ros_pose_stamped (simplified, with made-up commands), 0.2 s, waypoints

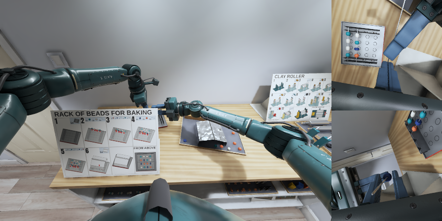R 582 33 172, 32 91 -26, -13 -23 -96, 24. L 581 73 171, 2 -20 -98, -100 -9 0, 0. Base. Camera 114 -4 571, 76 -3 -65, -4 -100 0
right_pose: {position: {x: 0.5821, y: 0.0326, z: 0.1722}, orientation: {x: -0.780, y: 0.154, z: -0.088, w: 0.600}}
right_gripper: {position: 0.0240}
left_pose: {position: {x: 0.5812, y: 0.0729, z: 0.1708}, orientation: {x: 0.733, y: -0.672, z: 0.077, w: 0.068}}
left_gripper: {position: 0.0004}
base: {forward: 0.0000, left: 0.0000, turn_left: 0.000}

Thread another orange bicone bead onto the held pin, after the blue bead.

right_pose: {position: {x: 0.5798, y: 0.0247, z: 0.1742}, orientation: {x: -0.780, y: 0.154, z: -0.088, w: 0.600}}
right_gripper: {position: 0.0320}
left_pose: {position: {x: 0.5812, y: 0.0728, z: 0.1709}, orientation: {x: 0.732, y: -0.673, z: 0.077, w: 0.068}}
left_gripper: {position: 0.0000}
base: {forward: 0.0000, left: -0.0002, turn_left: 0.000}
